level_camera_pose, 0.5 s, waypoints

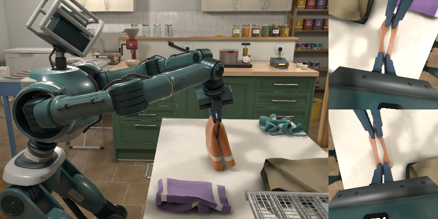R 184 323 996, 19 90 40, 98 -20 -1, 6. L 186 321 1087, 19 93 -31, -98 21 2, 8. Base. Camera 1312, 0 28 96, 100 0 0
R546581499519590540598480499006 L546580522519593469402521502008 B500500500

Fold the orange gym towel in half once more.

R538584499522589540597476499004 L538584522522592469403524502004
